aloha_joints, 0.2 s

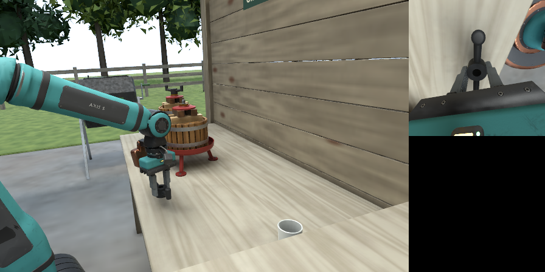R joints -3 -22 136 0 65 -92, 401 18 58, 0 0 -100, -100 -9 0, 38. Camera 2 -716 457, 61 75 -26, 77 -64 -5
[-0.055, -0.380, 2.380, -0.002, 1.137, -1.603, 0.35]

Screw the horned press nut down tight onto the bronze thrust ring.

[-0.130, -0.344, 2.240, -0.001, 1.241, -1.537, 0.26]
